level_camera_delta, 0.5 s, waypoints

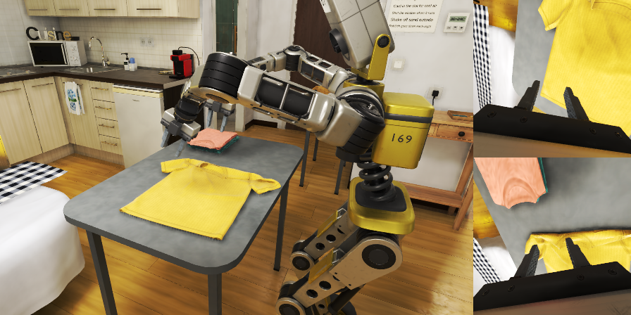R -79 372 1135, -22 97 8, 90 23 -36, 53. L -206 365 875, -40 90 16, 84 43 -33, 48. Base. Camera 545, 1 41 91, 100 -2 0

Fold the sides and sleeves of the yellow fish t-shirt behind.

R500534460497500491524 L517537474494500484510 B500500500
